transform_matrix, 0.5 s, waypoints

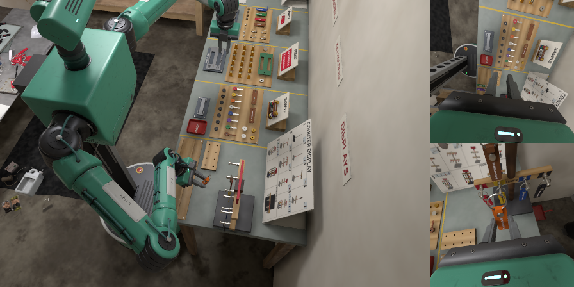R 453 -113 178, 69 0 -73, 0 -100 0, 26. L 456 377 461, -1 0 -100, 100 0 -1, 21. Base. Camera 578 -593 1299, -8 51 -85, 99 17 1
right matrix: 0.727 0.002 0.686 0.453 0.004 -1.000 -0.001 -0.113 0.686 0.004 -0.727 0.178; gripper: 0.026
left matrix: -0.001 1.000 -0.006 0.456 1.000 0.001 -0.001 0.377 -0.001 -0.006 -1.000 0.461; gripper: 0.021
base: 0.000 0.000 0.000

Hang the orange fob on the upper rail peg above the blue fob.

right matrix: 0.404 -0.001 0.915 0.508 0.001 -1.000 -0.001 -0.191 0.915 0.001 -0.404 0.222; gripper: 0.000
left matrix: -0.001 1.000 -0.005 0.456 1.000 0.001 -0.002 0.377 -0.002 -0.005 -1.000 0.461
